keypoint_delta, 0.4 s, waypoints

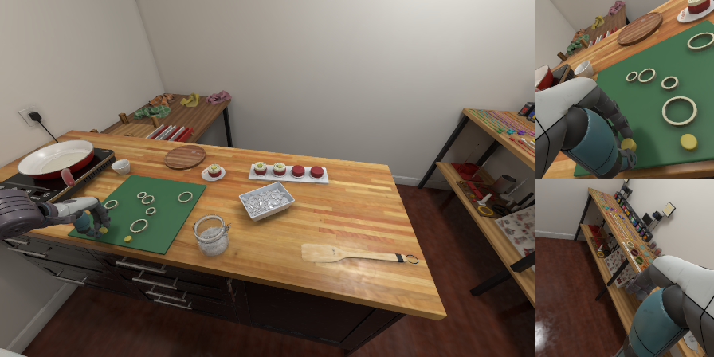R 644 217 147, 0 100 0, 85 0 53, 119, tips 21 -14 152, 30 130 154, 6 130 155. L -551 571 402, 0 100 1, 13 1 -99, 12, tips 21 -40 153, 30 -77 155, 6 -68 154. Base. Head 12 41. Camera 1525, 0 66 75, 100 0 0

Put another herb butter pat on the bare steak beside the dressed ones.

R501501500t500500500 L569454534499501510503501487t501497499i500503499m500499500 B500500500
